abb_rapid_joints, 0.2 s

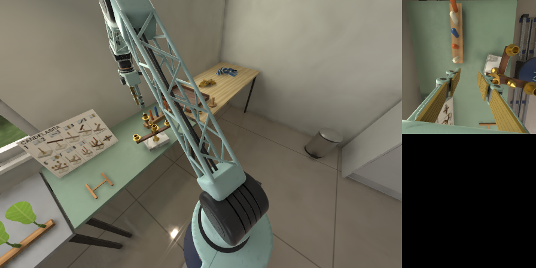R joints 17 48 77 0 56 82, 913 -265 1029, -1 1 -100, -99 15 1, 50. Torso joints 172. Base. Camera 29 146 1602, 41 -55 -73, -80 -60 0
MoveAbsJ [16.7,48.2,76.7,0.1,55.8,81.7], vmax, fine, tool0;
g_MoveTo 50.1;
Set_torso [172.0];
Set_base [0.0,0.0,0.0];

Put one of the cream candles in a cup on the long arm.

MoveAbsJ [17.0,52.8,70.4,0.0,56.7,76.8], vmax, fine, tool0;
Set_base [0.1,0.1,0.0];
